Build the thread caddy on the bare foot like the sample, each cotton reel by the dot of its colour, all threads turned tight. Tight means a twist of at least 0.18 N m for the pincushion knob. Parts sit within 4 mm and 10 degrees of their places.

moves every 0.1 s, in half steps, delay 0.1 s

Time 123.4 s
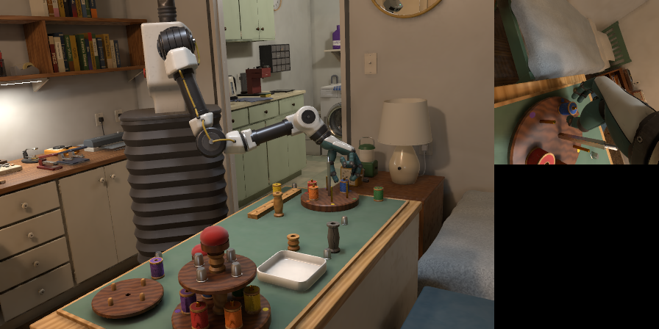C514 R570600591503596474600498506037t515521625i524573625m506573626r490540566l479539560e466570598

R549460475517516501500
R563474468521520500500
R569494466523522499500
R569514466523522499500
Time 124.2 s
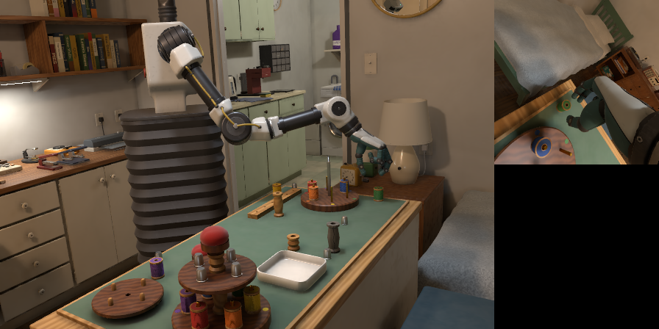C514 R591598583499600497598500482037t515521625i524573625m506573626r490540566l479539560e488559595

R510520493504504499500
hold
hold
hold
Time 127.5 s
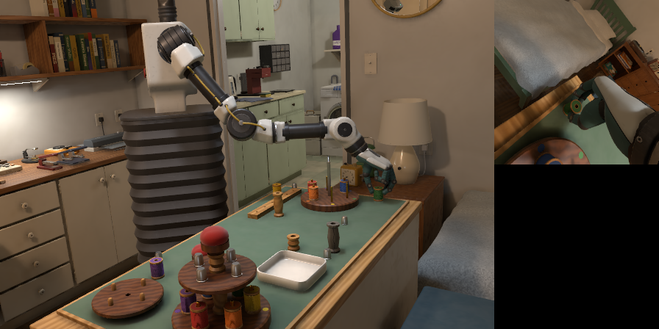C514 R594612583500600500598500480022t515528624i524566625m506565625r490540558l479540553e490558598

R498496499l500501498
R498486499
R493476496r499501499l500501499
R483470493500496500500
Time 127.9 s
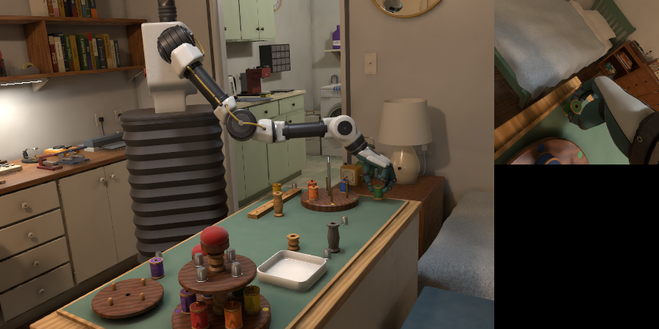C514 R594609583500600500598500480022t515528624i524566625m506565625r490541557l478541551e489558597

R469462488500488500500
R457452484500480500500r500501499
R443442478500474500500
R432438477502470499500t501511498i499494499r500501499
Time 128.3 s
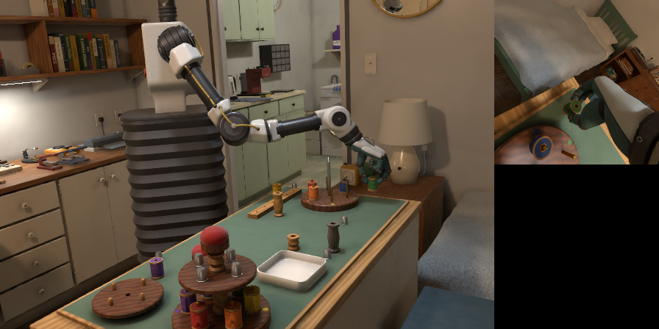C514 R587600581500600500600499491022t515528624i524566625m506564625r490542556l478541551e481561589

R430438476502468501500t501512497i499494498m500495499
R435444478501470502500
R446458481501476502500i499493498
R455474484500480500500
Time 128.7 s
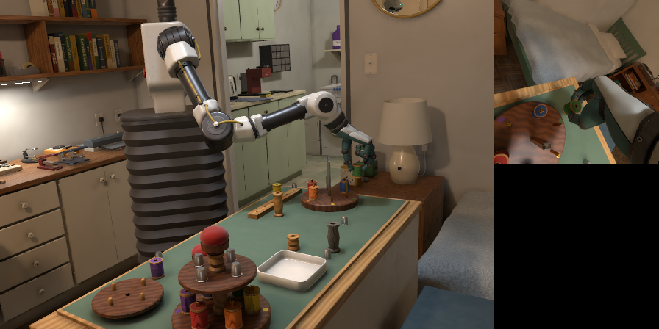C514 R574589577500600500599500511022t515529624i524566625m506564626r490543556l478541551e470557572

R467492487502484499500
R478506488502490499500
R487514491
hold
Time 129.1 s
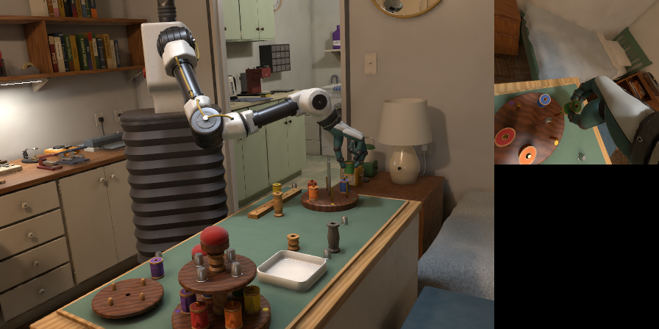C514 R570588576500600500598500518021t515529624i524566625m506564626r490543556l478541551e465554565

hold
hold
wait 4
R491516499502498499500
R485528500
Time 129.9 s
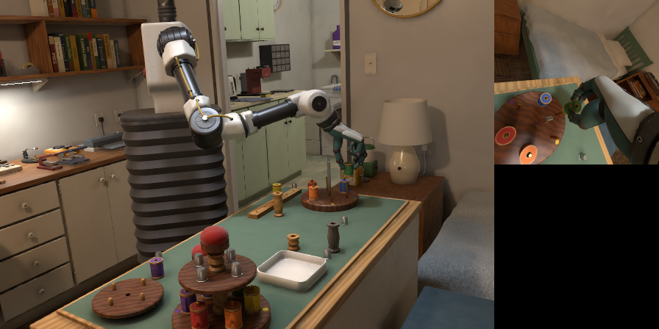C514 R570589576500600500598500518021t515529624i524566625m506564626r490543556l478541551e465554565

R485536500504500499500
R491532499
R495532497
R497536497
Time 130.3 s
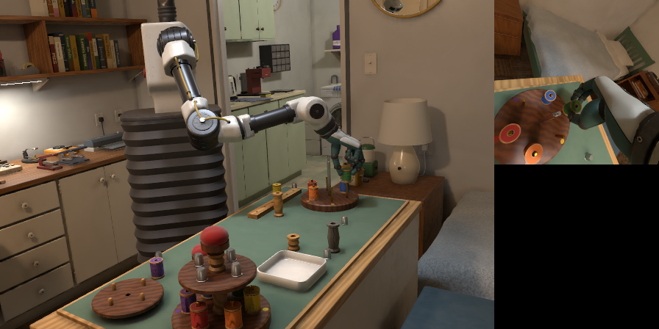C514 R568594577501600502598499519021t515529624i524566625m506564626r490543556l478541551e463556566

R497546497
R497552497
R497548497
R498534494t501508498i499495499m500496499
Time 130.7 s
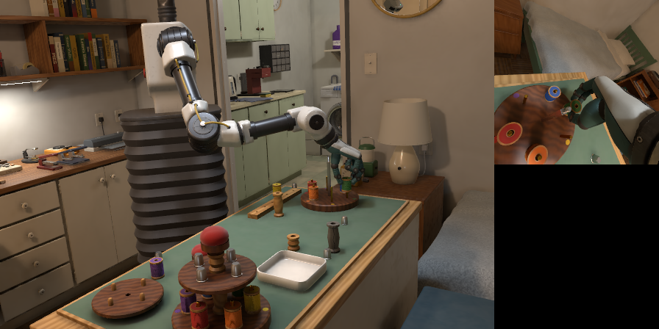C514 R568603577501600502598499519021t515529624i524566625m506564626r490543556l478541551e463559570

R499518496t500503500i500498500m500499500
Rt500499500i500501500m500501500
Rt500497500i500503500m500503500
R497502497t500495500i500505500m500505500
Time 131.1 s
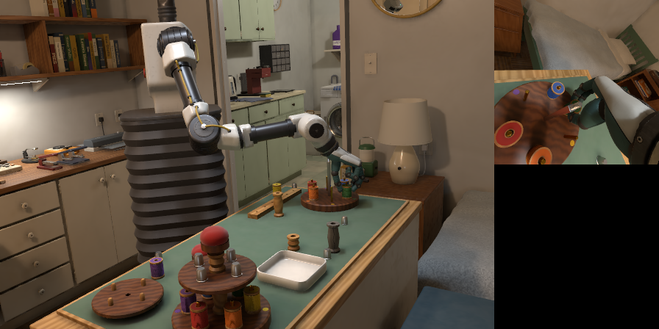C514 R568606577501600502598499519024t515527625i524567626m506565626r490543556l478541551e463560571

Rt500493500i500507500m500508500r500500503l500500503
Rt500496500i500504500m500505500r500499504l500499503
Ri499501500r500498507l501498506
Rr500499504l500499504
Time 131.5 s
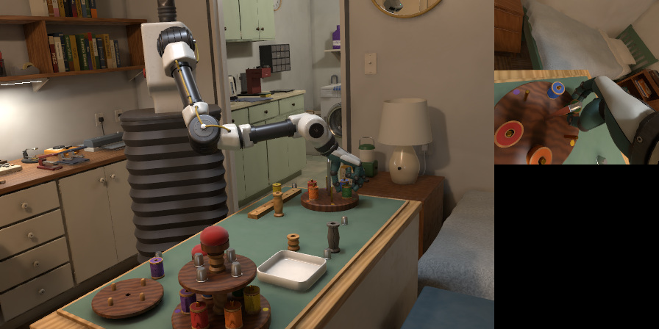C514 R568606577501600502598499519036t515521625i524573626m506572626r490542559l478541554e463560571

Rr500501504l500500503
Rr500500502l500500502
Rr500500502
hold
Rr500499501l501500501
